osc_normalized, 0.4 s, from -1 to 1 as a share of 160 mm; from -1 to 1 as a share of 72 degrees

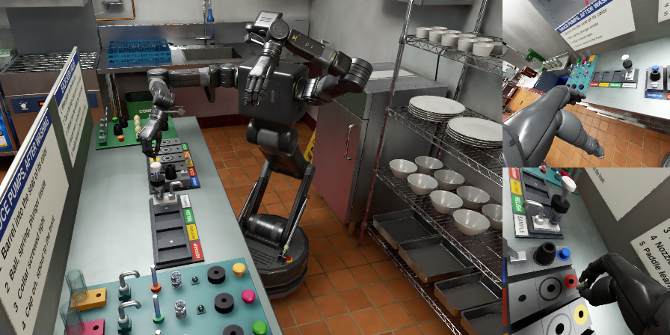R 556 -229 995, -1 0 -100, 100 -1 -1, 3, tips 15 38 124, 24 57 125, 6 54 125, -10 42 57, -22 41 51. L 439 166 1273, 0 0 -100, -100 0 0, 96, tips 15 12 123, 21 -106 124, 4 -106 125, -13 -107 122, -28 -104 102. Base. Camera 1510 761 1705, -75 -43 -50, -50 86 2

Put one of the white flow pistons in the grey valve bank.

[0.061, 0.062, -0.081, 0.000, 0.000, 0.000, 1.00, 0.000, 0.000, 0.000, 0.000, 0.000, 0.000, 0.000, 0.000, 0.000, 0.000, 0.000, 0.000, 0.000, 0.000, 0.000, -0.004, 0.000, 0.002, 0.000, 0.000, 0.000, -1.00, 0.000, 0.000, 0.000, 0.000, 0.000, 0.000, 0.000, 0.000, 0.000, 0.000, 0.000, 0.000, 0.000, 0.000, 0.000, 0.000, 0.000, 0.000]
